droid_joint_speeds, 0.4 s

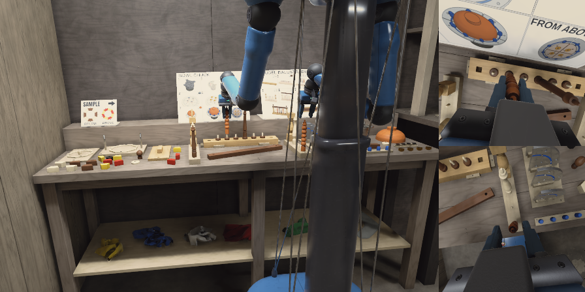R joints -40 -12 137 -16 -105 33, 357 -62 212, 41 0 -91, 0 -100 0, 42. L joints 9 23 88 3 -93 -8, 631 289 173, 31 0 -95, 0 -100 0, 24. Torso joints 823. Base. Camera -1047 484 478, 96 -8 -27, -9 -100 -3

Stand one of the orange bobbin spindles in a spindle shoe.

[0.00, 0.00, 0.00, 0.00, 0.00, 0.00, 0.55, 0.00, -0.02, -0.05, -0.02, 0.08, -0.01, 0.99, 0.000, 0.000, 0.000, 0.000]
